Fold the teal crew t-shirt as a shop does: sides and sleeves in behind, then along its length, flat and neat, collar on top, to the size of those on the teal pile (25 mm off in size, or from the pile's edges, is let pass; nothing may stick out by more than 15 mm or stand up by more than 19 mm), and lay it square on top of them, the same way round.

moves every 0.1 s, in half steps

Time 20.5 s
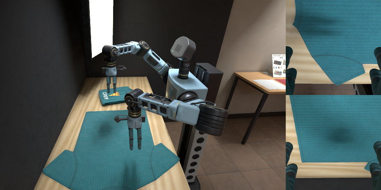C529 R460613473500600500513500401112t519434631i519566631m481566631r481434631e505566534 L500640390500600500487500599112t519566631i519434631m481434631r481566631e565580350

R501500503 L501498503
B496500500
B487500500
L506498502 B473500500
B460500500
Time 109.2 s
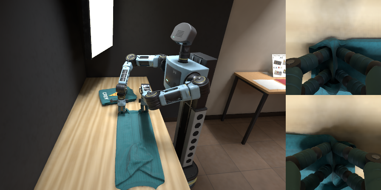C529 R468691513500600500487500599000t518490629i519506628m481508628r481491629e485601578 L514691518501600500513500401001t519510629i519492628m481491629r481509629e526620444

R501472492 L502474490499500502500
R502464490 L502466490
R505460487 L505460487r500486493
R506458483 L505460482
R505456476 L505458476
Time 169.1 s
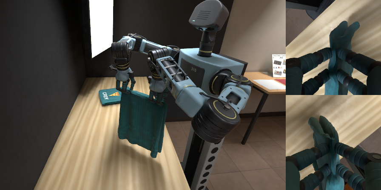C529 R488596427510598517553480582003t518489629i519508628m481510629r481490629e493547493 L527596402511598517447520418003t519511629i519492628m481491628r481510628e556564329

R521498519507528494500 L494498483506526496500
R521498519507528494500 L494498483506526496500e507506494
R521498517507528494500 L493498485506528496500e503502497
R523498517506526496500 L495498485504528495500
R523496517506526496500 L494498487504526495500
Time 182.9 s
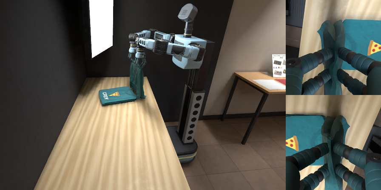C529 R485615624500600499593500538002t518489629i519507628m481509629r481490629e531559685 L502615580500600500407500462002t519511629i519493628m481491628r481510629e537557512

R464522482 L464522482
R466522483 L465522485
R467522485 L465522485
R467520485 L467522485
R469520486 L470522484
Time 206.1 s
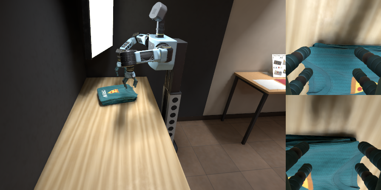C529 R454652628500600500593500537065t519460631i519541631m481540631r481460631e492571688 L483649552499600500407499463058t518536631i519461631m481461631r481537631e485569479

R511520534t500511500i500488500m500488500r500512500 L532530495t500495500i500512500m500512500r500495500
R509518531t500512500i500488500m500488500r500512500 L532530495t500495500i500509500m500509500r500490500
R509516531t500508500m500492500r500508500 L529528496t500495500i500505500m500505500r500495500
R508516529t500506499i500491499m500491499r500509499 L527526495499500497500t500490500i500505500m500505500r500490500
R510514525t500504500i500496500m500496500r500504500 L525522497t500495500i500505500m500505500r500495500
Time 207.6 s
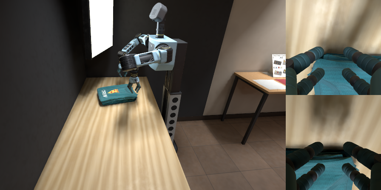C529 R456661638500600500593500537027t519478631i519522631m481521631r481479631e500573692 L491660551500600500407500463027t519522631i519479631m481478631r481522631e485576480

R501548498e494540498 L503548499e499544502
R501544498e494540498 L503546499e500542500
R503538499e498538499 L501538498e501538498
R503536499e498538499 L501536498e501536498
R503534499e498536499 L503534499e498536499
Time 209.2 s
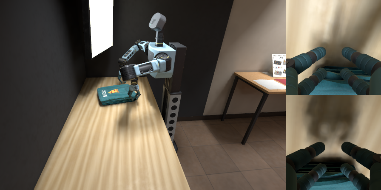C529 R457678637500600500593500537021t519481630i519518630m481518630r481482630e499590692 L491678551501600500407500463020t519519631i519483630m481483630r481518630e485593481

R510526495t500502501i500499501m500499501r500501501 L504528501t500498501i500501501m500501501r500499501
R510526495t500503499i500494499m500494499r500506499 L504528500t500496499i500507498m500507498r500494498
R510526495t500502501i500499502m500499502r500501502 L504528500t500498501i500500501m500500501r500500501
R510526495t500505499i500493498m500493498r500507498 L506526502t500495498i500508498m500508498r500492498
R509518493t500501501i500501501m500501501r500499501 L502518505t500501500i500498501m500498501r500502501
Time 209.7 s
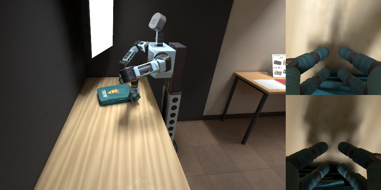C529 R459684636500600500593500538012t519486631i519514630m481513630r481487630e497591691 L492684551500600500407500463011t519514631i519487630m481487630r481513630e485597482

R505508491 L501508509t500501500r500502501
R506500489t500498501 L498502510
R506498489 L498500510
R506498489 L496500509
R506500489 L496500511
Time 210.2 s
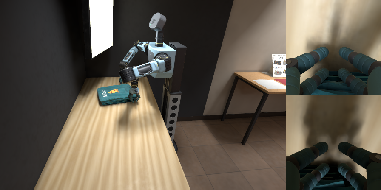C529 R460685635500600500593500538014t519485631i519515631m481514631r481486631e496592690 L491685554500600500407500463014t519515631i519485631m481485631r481515631e484599485

R506500489 L498500512
R506498489 L498500512
R504498489 L498498512
R504498489 L496498511
R506498489e487496495 L496500511
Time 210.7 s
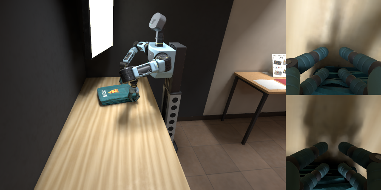C529 R460685633500600500593500538014t519485631i519515631m481514631r481486631e495592689 L490685557500600500407500463014t519515631i519485631m481485631r481515631e483599487

R506498489 L496500509
R506498489 L496500509e494496511
R506498489 L498498510e496498511
L499500508e496498509
R503500497 L501500503
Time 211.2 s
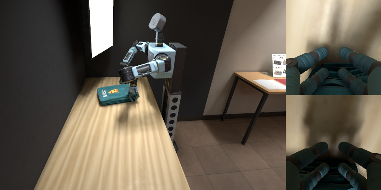C529 R461685631500600500593500538014t519485631i519515631m481515631r481486631e493591689 L489685559500600500407500463014t519515631i519485631m481485631r481515631e482599489

R501498503 L504498495
R499496508 L507496488
R495496513 L509496482
R494496515 L510496480
R494496515 L510496480
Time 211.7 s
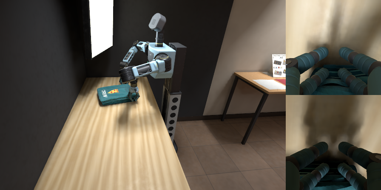C529 R460685633500600500593500538014t519485631i519515631m481515631r481486631e494591689 L490685557499600500407500463014t519515631i519485631m481485631r481515631e483599487

R495492513t500498500i500502500m500502500r500498500 L507494481t500501500i500498500m500498500r500502500
R495478507 L502480488
R494464498t500497500i500503500m500503500r500497500 L496466494t500503500i500497500m500497500r500503500
R493454491 L492456499
R491452490t500497500i500503500m500503500r500497500 L492454499t500503500i500497500m500497500r500503500
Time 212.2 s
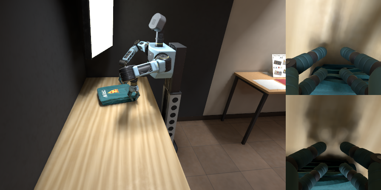C529 R459680634500600500593500538019t519482631i519518631m481517631r481483631e497590691 L490680555499600500407500463019t519518631i519483631m481483631r481518631e484595484

R491452490 L490452498
R492452488t500496500i500504500m500505500r500495500 L489452500t500504500i500495500m500495500r500504500
R492456482 L485456505i500496500
R492460476t500495500i500506500m500506500r500494500 L481460510t500506500i500494500m500494500r500506500
R492462471 L477464515
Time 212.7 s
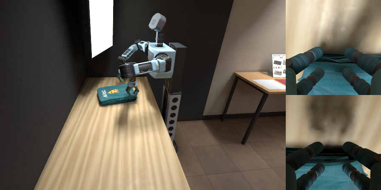C529 R456670631500600500593500538029t519477631i519522631m481522631r481478631e497588691 L487670555499600500407499463029t519523631i519477631m481477631r481522631e483590483

R492464469t500495500i500506500m500505500r500495500 L475464516t500506500i500494500m500494500r500506500
R492464469t500496500m500504500r500496500 L475464516
R494464470t500495500i500505500m500505500r500495500 L475464516t500505500i500494500m500494500r500506500
R494464470t500496500i500504500m500505500r500495500 L475464516
R494462470t500495500i500505500m500506500r500494500 L475464516t500505500i500494500m500494500r500506500
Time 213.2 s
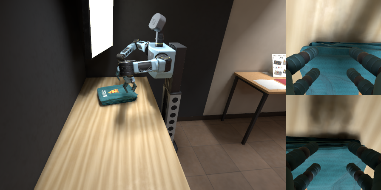C529 R454662625500600500593500538042t519471631i519529631m481529631r481471631e492587688 L481662559500600500407500463044t519530631i519470631m481470631r481530631e482586486

R494464470t500495500i500505500m500505500r500495500 L475464516t500504500
R492464469t500495500i500506500m500505500r500495500 L475464516t500506500i500494500m500494500r500506500
R492464469t500495500i500505500m500505500r500495500 L475464514e496478511
R494464470i500504500 L477466515
R497476480 L486476510
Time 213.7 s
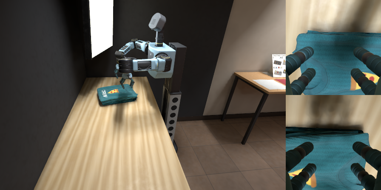C529 R452654618500600500593500538056t519464631i519536631m481536631r481464631e487585685 L474654563500600500407500463056t519537631i519464631m481464631r481536631e481582489

R500488489
hold
hold
hold
R500498500t500499500i500501500m500502500r500498500 L492506505
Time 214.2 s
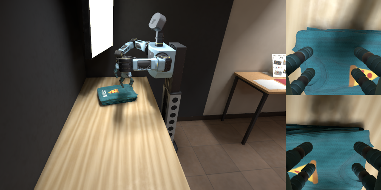C529 R452653617500600500593500538058t519463631i519537631m481537631r481463631e486584685 L473653564500600500407500463057t519537631i519463631m481463631r481536631e481582489

R499498502t500497500i500503500m500503500r500497500 L480512514t500499500i500502500m500502500r500498500
R496496505 L469520520i500501500m500501500r500499500
R495496507t500496500i500504500m500504500r500496500 L464524523
R495494509 L460532526502498501500t500499500
R495494507t500496500i500505500m500505500r500495500 L460536527i500501500m500501500r500499500
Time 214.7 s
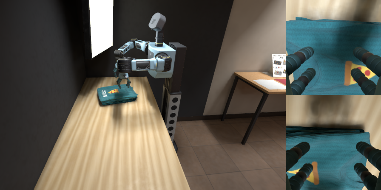C529 R451652619500600500593500538066t519459631i519541631m481541631r481459631e486584685 L466658569500600500407500462055t519536631i519464631m481464631r481536631e479585495

R493492508 L462540526t500496500i500507500m500507500r500493500
R493494508t500496500i500505500m500504500r500496500 L464542527t500499500i500501500m500501500r500499500
R493494508i500503500m500503500r500497500 L467544526t500496499i500506499m500506499r500494499
R493494508t500496500i500504500m500504500r500496500 L470546523t500499500i500501500m500501500r500499500
R495494507 L475546521i500499500m500499500r500501500
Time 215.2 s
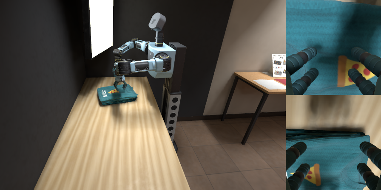C529 R448651621500600500593500538077t519453631i519546631m481546631r481454631e487584686 L458668575500600500407500462047t519532630i519469631m481469631r481531631e478591503

R495494507t500497500i500503500m500503500r500497500 L480546518i500499500m500499500r500501500
R496494505502502501500 L485542516i500499500m500499500r500501500
R496496505 L489536511
L493524506
R500498500500500500500
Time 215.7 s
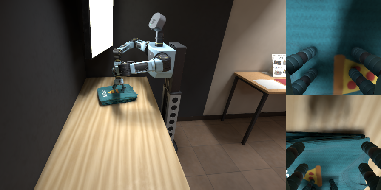C529 R447650622500600500593500537081t519451631i519548631m481548631r481452631e488584686 L454676578500600500407500462049t519533631i519468631m481468631r481532631e478597508

hold
L503498499500500500500
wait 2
L503500499
L503504499
L503506499
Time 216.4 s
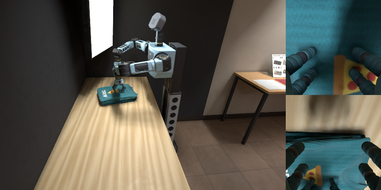C529 R447650622500600500593500537081t519451631i519548631m481548631r481452631e488584686 L454677578500600500407500462049t519533631i519468631m481468631r481532631e478597509

L501508498
L501510498
L501510496
L503510497
L503510497
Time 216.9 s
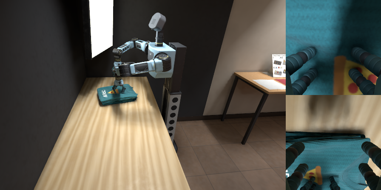C529 R447650622500600500593500537081t519451631i519548631m481548631r481452631e488584686 L454679578500600500407500462049t519533631i519468631m481468631r481532631e479598509

L503510499
L503510499
L503510499
L503508499
L501506498
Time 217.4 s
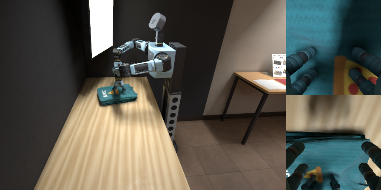C529 R447650622500600500593500537081t519451631i519548631m481548631r481452631e488584686 L454681578500600500407500462048t519533631i519468631m481468631r481532631e479600510

L501506498
Lt500500501
L503504499i500499501m500499501
L503504499
L503504499
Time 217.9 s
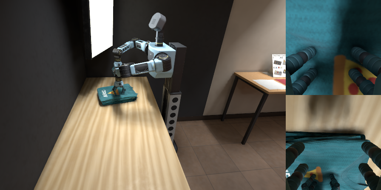C529 R447650622500600500593500537081t519451631i519548631m481548631r481452631e488584686 L454682578500600500407500462048t519532632i519468631m481468631r481532631e479600510

L503506499r500501500
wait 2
L503504499r500501501
L503506499t500500499m500499500
Li500499500
hold
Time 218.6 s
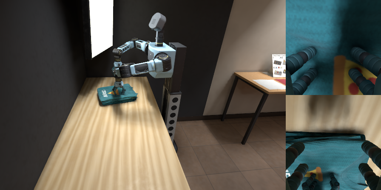C529 R447650622500600500593500537081t519451631i519548631m481548631r481452631e488584686 L454683578500600500407500462048t519532631i519468631m481468631r481532631e479601510

Lt500501500
Lr500502500
hold
Li500499500
hold
Lm500499500
Lt500501501
Li500499500m500499500
Lm500499500
Lm500499499
Lr500501499
hold
hold
hold
Lm500499501
Lt500501500i500498500r500501501
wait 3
Lm500499501
hold
hold
L503490499t500501499
L503476499
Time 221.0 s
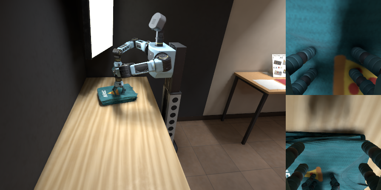C529 R447650622500600500593500537081t519451631i519548631m481548631r481452631e488584686 L454682578500600500407500462049t519533631i519467631m481468632r481533631e479600510

L503460499500502500500i500499501
L503450499t500503500i500496501m500496500r500503500
L505444498i500498500m500497499
L504442495t500506501i500495500m500494500r500506500
L509442488i500495500m500495500
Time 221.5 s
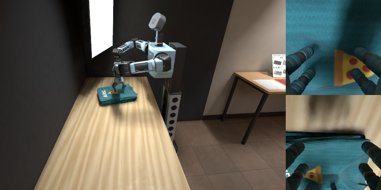C529 R447650622500600500593500537081t519451631i519548631m481548631r481452631e488584686 L455671577500600500407500463058t519537631i519463631m481463631r481537631e478596507

L512442481t500505500i500495500m500495500r500506500
L518444470t500506500i500493500m500493500r500507500
L520444465r500506500
L525448458t500507500i500492500m500492500r500508500
L526452454
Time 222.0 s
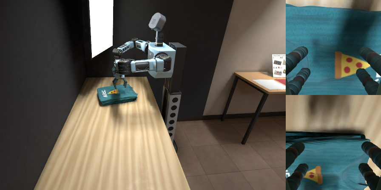C529 R447650622500600500593500537081t519451631i519548631m481548631r481452631e488584686 L458659571500600500407500463075t519546631i519455632m481454632r481546631e479589499

L529458451t500507500i500492500m500492500r500508500e508470450
L529462451t500506500
L528468455t500506500i500494500m500494500r500506500
L524474460
L517484472
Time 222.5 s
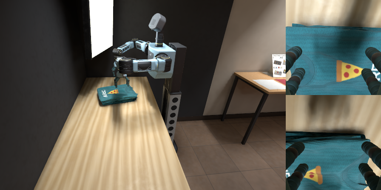C529 R447650622500600500593500537081t519451631i519548631m481548631r481452631e488585686 L464651561500600500407500463091t519554631i519447632m481447632r481553631e481584488

hold
hold
L501500498
hold
R504500495 L501502498i500499500m500499500
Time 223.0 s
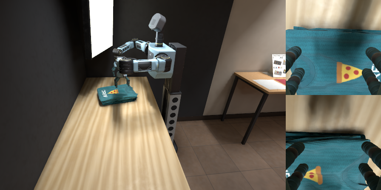C529 R447650622500600500593500537081t519451631i519548631m481548631r481452631e488585686 L464651560500600500407500463091t519554631i519446632m481446632r481554631e482583486

R505512482t500504500i500493500m500493500r500507500 L499514497t500495501i500506501m500506501r500493501
R506528468i500496500m500496500r500504500 L494528498t500496500i500503500m500503500r500496500
R506538457t500504500i500493500m500493500r500507500e461502474 L493538497t500496499i500503499m500503499
R505540453t500511499i500484499m500484499r500516499e458502469 L490540498t500497499i500502499m500502499r500498499
R508540452t500502500i500496500m500496500r500504500e459504467 L490540498t500497499i500503499m500503499r500497499
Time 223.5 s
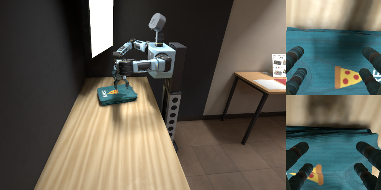C529 R448657615500600501593500537061t519460631i519537631m481537631r481463631e482585682 L462658560500600500407500463082t519549631i519450631m481450631r481549631e482586487

R508540452t500509499i500488499m500488499r500512499 L492540499t500495501i500504500m500504500r500496500
R507540453t500499500i500505500m500505500r500495500 L493540497i500505500m500505500r500496500
R507540453t500502500i500502500m500502500r500497500 L491540496t500495500i500505500m500505500r500495500
R507542453 L491540496t500490500i500515500m500515500r500485500
R505540453i500499500m500499500r500501500 L490540498t500496500i500505500m500505500r500495500
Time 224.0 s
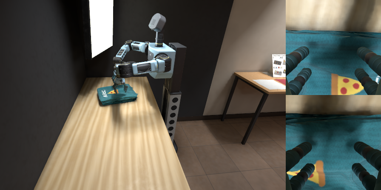C529 R449667605500600501593499537059t519462631i519537631m481537631r481462631e473588674 L460667560500600500407500463063t519539631i519460631m481460631r481539631e481591489

R507540453t500504500i500492500m500492500r500508500 L492540499t500499500i500501500m500501500r500499500
R506538455t500501500i500499500m500499500r500501500 L492538499t500501500i500499500m500499500r500501500
R506534468t500505499i500494499m500494499r500506499 L494532498
R505526482t500501500i500503500m500503500r500498500 L498528499t500499500
R504522495t500499500 L502522501
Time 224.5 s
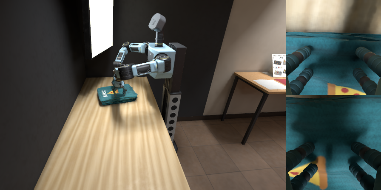C529 R450674597500600500593500537052t519466631i519533631m481533631r481467631e468592667 L458675560500600500407500463062t519539631i519461631m481460631r481539631e481595491

R503520497t500498500 L502520501
R503520499t500499500 L501520503
R503518497 L501520503e498506510
R503518499 L502520501
R503520497 L500520500
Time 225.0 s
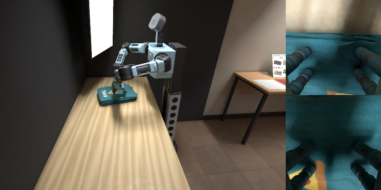C529 R450679597500600500593500537056t519464631i519536631m481536631r481465631e467594665 L458679560500600500407500463062t519539631i519461631m481461631r481539631e481597492

R503520499 L500520500
R503518497 L502520501
R503512499r500499500 L502514501
R503508499
R501504498 L503504499m500501500
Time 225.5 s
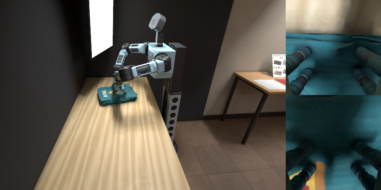C529 R450682597500600500593500537056t519464631i519536631m481536631r481465631e467595665 L458682561500600500407500463061t519539631i519461631m481461631r481539631e481599493

L503502499
R502490501 L503490499i500501500
R502478501t500500501 L502478501
R501468503r500498500 L502468501
R502466501r500499500 L499464502
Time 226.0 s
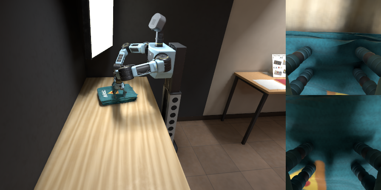C529 R450678597500600500593500537056t519464632i519536631m481536631r481464631e468594665 L458679561500600500407500463061t519539631i519462631m481461631r481539631e481598493

R499464502e502480507 L502464501
R499466504t500499499i500501500m500501500r500499500e502478507 L499466502i500501500m500501500r500499500
R488476515 L492476514t500496499i500506499m500506499r500494499
R476488525t500498500i500502500m500502500r500498500 L484488526t500497500i500503500m500503500r500497500
R463496535t500499500 L476496536t500494499i500509499m500509499r500491499
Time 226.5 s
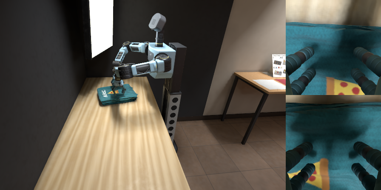C529 R447673600500600500593500537058t519463631i519537631m481537631r481463631e469591668 L456673564500600500407500463055t519536631i519465631m481465631r481535631e480595494

R460500538t500498500i500502500m500502500r500498500 L474498539t500499500i500501500m500501500r500499500
R462500539 L474498539t500496500i500506500m500506500r500494500
R465500536 L476500536t500500501i500498500m500498500r500502500
R476504523m500501500 L484506524
R490512509 L493514512t500501500
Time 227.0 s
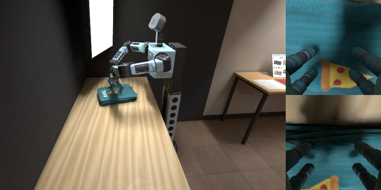C529 R439674608500600500593500537061t519461631i519538631m481538631r481462631e471590671 L450674571500600500407500463050t519534631i519467631m481467631r481533631e479597503

R500518500 L499518504
R503520497 L502520501
R503518497 L502518501e499502508
R503518497 L502518501e500502506
R503518497 L502518501
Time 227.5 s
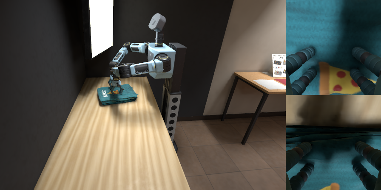C529 R439678608500600500593500537061t519461631i519538631m481538631r481462631e471592670 L450678572500600500407500463051t519534631i519466631m481466631r481534631e479599505

R504518495 L503518499
R504520495 L503520499
R502518494 L501518498
R501514496 L502514501
Ri500501500
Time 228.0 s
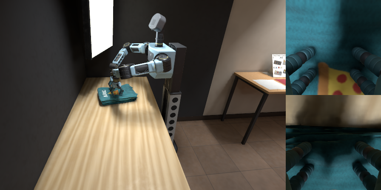C529 R439682607500600500593500537061t519461631i519538631m481538631r481461631e470594669 L450682572500600500407500463051t519534631i519466631m481466631r481534631e479601506

R503504499 L503504499
R503500499 L501500498i500499501m500500501
R503488499 L501488496t500501500r500500501
R503476499 L501476496
R503466499i500501500m500501500 L503466497
